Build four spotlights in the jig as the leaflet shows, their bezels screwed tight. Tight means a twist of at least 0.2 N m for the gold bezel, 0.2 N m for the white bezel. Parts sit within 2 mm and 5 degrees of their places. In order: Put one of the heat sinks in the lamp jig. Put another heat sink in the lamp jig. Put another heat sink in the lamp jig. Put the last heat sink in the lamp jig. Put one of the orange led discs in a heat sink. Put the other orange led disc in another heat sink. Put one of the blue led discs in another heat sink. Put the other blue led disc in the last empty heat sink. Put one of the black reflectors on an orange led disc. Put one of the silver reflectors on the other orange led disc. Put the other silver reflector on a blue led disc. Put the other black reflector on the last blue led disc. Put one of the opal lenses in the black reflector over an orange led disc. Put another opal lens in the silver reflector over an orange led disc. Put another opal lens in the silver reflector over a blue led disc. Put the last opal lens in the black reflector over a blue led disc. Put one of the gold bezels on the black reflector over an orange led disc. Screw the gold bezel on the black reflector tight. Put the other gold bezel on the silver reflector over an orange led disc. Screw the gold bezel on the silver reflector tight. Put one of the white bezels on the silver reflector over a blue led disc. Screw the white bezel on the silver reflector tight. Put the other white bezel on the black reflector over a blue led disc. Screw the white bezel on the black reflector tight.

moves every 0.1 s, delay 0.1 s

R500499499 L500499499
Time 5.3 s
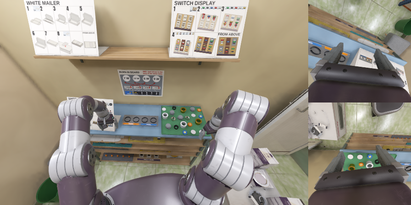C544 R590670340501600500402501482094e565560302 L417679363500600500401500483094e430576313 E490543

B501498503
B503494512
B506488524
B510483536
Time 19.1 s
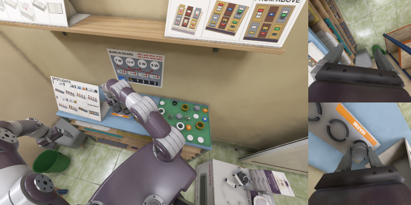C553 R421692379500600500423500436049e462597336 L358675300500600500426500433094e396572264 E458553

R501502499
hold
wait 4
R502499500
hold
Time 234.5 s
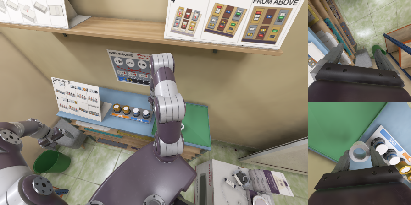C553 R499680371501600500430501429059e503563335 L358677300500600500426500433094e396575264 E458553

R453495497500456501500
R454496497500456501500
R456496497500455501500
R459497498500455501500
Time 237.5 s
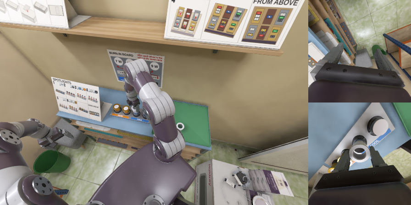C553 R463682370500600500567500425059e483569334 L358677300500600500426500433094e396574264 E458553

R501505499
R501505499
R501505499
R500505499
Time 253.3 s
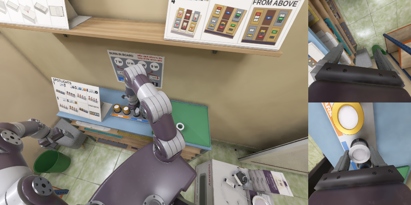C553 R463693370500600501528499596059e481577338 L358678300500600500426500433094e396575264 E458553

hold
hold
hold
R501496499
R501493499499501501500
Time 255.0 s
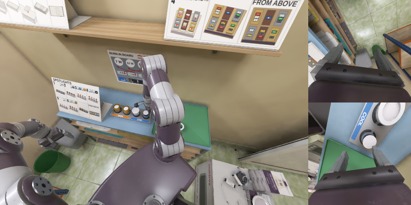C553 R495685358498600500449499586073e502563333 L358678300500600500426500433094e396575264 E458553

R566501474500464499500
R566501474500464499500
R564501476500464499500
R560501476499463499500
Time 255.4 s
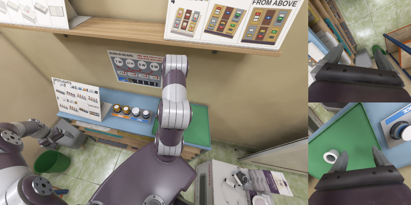C553 R522685348498600500412498548073e521561329 L358678301500600500426500433094e396575264 E458553

R552502480500463498500
R543504483500464498500
R532506487500469499500
R523508491500475499500
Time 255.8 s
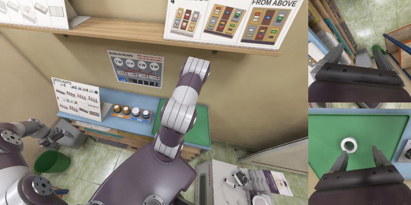C553 R543686339499600500400499497073e536562325 L358678301500600500426500433094e395575265 E458553

R514509494500483499500
R508510496500491499500
R504509498500497499500
R502508499
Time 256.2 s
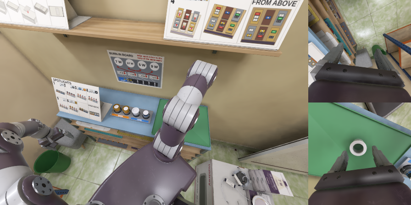C553 R550691337500600499405499470073e542566325 L358678301500600500426500433094e395576265 E458553

R500506498
R500503499500500500500
R500501499
hold
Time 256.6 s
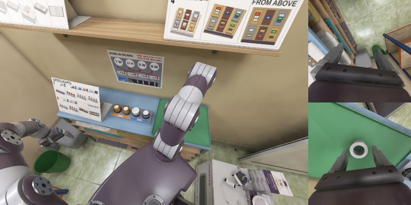C553 R550693337500600499405500470073e543568326 L358678301500600500426500433094e396575265 E458553

hold
hold
R501504500
R502509501501500500500
R501513501e501513502 Le500499500
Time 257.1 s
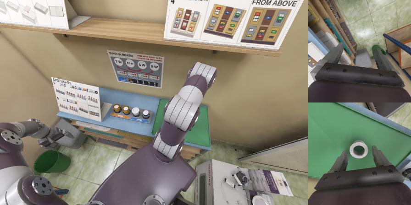C553 R551695337500600499405500470073e544570328 L358678301500600500426500433094e396575265 E458553

R501513501e499514500 Le500498500
R500510500e499511499 Le500498500
R501505500501500500478e499506499 Le499498501
Re500503500
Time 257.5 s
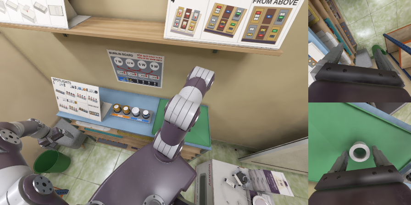C553 R551699338500600500405500470073e544573327 L358677301500600500426500433094e395574265 E458553

R500500499
hold
R500498499
R500492499
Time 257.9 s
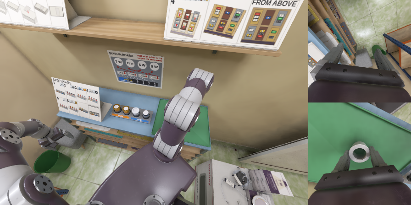C553 R551700338500600500405500470059e544574327 L358678301500600500426500433094e395575265 E458553

R499484499500499500500e498494499 Le502503498
R495473501500494500500e487477489 Le502502498
R488465503500487500500
R478464507500477500500
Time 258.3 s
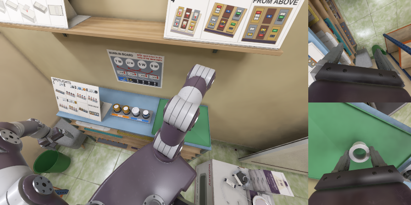C553 R550693338500600500406500466059e541568325 L358677300500600500426500433094e395574264 E458553

R469471511499469500500
R459479516499465501500
R451485519500465501500
R445491521500465501500
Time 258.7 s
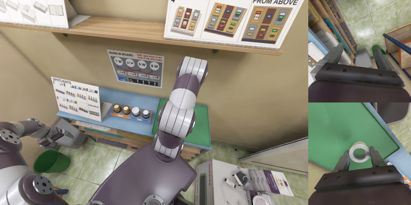C553 R535680344501600499431500428059e525557322 L358677301500600500426500433094e396574265 E458553

R441494523500464502500
R440496523500464502500
R440496522500465502500
R443496522501465502500
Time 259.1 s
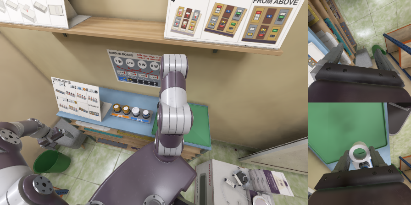C553 R512678354502600499475500403059e510558326 L358677301500600500426500433094e396574265 E458553

R447496520501465502500
R455497517500465502500
R463498514500466501500
R473501510500470501500
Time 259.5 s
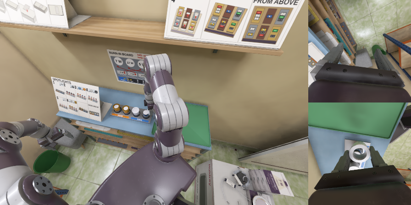C553 R491677362501600500524499403059e500560328 L358677300500600500426500433094e396574264 E458553

R482502507500476501500
R490503504500485501500
R495504501501493501500
R498505500
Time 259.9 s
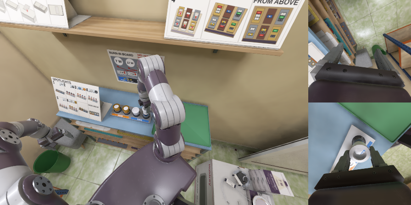C553 R485678365501600500550499414059e497562330 L358677300500600500426500433094e396574264 E458553

R500506499500499500500
R500505499
R500503499
hold
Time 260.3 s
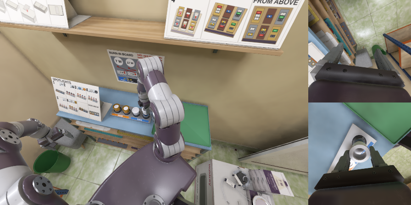C553 R484681365501600500553500415059e496564331 L358677300500600500426500433094e396574264 E458553

hold
R501499499
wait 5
R500500499
R499502500
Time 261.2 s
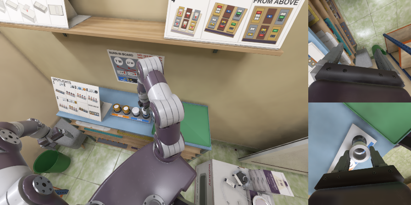C553 R484681365500600500553500415059e496564331 L358677300500600500426500433094e396574264 E458553

R499504500
R499505500
R500505499
R501505499
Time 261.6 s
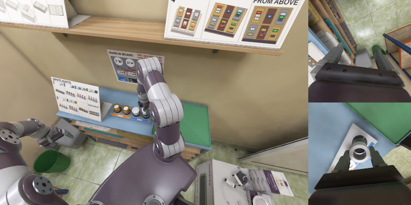C553 R483683365501600500553500415059e495566332 L358677300500600500426500433094e396574264 E458553

R501505499
R501505499
R500505499
R500505499
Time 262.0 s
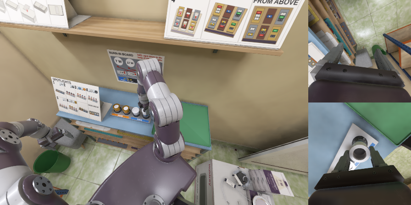C553 R483686365500600500553500415059e495568334 L358677300500600500426500433094e396574264 E458553

R500505499
R501505499
R501505499
R501505499
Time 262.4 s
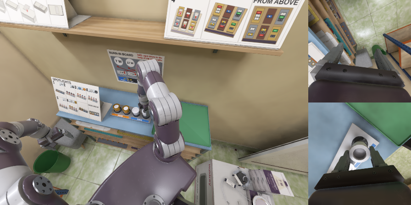C553 R483688365500600500553500415059e494570335 L358677300500600500426500433094e396574264 E458553

R500505499
R500504499
R500503499
hold
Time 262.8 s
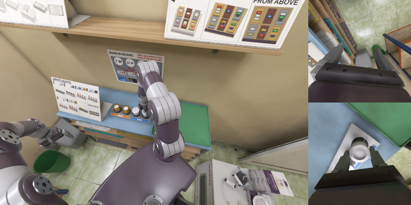C553 R483690365501600500553500415059e494571336 L358677300500600500426500433094e396574264 E458553

hold
R500502499500502500500
R500502499500513500500
R500502499501526500500
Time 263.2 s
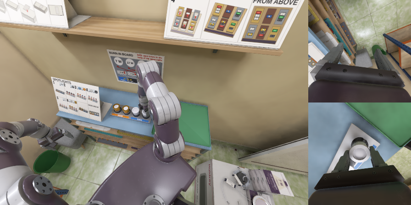C553 R483690366501600500550500413059e494571336 L358677301500600500426500433094e396574265 E458553

R500502499501540500500
R500502499500550500500
R500502499500555500500
R500502499500557500500
